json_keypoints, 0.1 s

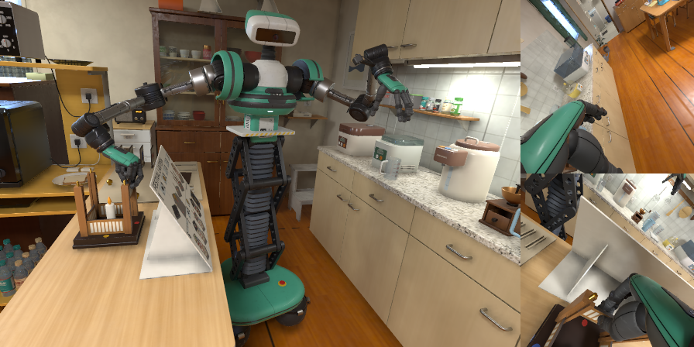R 216 -611 1006, 1 1 -100, 33 94 1, 0, tips 15 37 124, 24 51 126, 6 53 124, -10 43 56, -22 42 51. L 535 167 1268, 0 0 -100, -100 0 0, 96, tips 15 12 123, 21 -106 124, 4 -106 125, -13 -107 122, -28 -104 102. Base. Camera 1200 -677 1367, -83 46 -32, 47 88 6
{"right": {"points": [215.0, -612.2, 1126.3, 212.3, -620.2, 1006.1, 219.0, -601.0, 1006.4], "thumb": [15.2, 36.5, 124.4], "index": [23.9, 50.7, 125.7], "middle": [6.1, 53.2, 124.2], "ring": [-10.4, 42.9, 55.5], "little": [-22.0, 41.6, 50.5]}, "left": {"points": [535.2, 166.9, 1387.9, 477.0, 166.9, 1268.0, 593.0, 166.9, 1267.8], "thumb": [15.0, 12.0, 123.1], "index": [21.1, -105.6, 124.2], "middle": [4.0, -106.2, 125.3], "ring": [-12.6, -106.9, 121.5], "little": [-28.2, -104.4, 102.2]}, "base": [0.0, 0.0, 0.000]}

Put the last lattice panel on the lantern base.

{"right": {"points": [215.0, -611.7, 1096.7, 212.3, -620.1, 976.6, 218.4, -601.1, 976.8], "thumb": [18.6, 49.7, 120.1], "index": [22.9, 47.4, 123.6], "middle": [5.7, 48.5, 121.7], "ring": [-10.7, 42.4, 56.0], "little": [-21.3, 40.7, 51.1]}, "left": {"points": [535.2, 167.1, 1387.9, 477.0, 167.1, 1268.0, 593.0, 167.0, 1267.8]}}
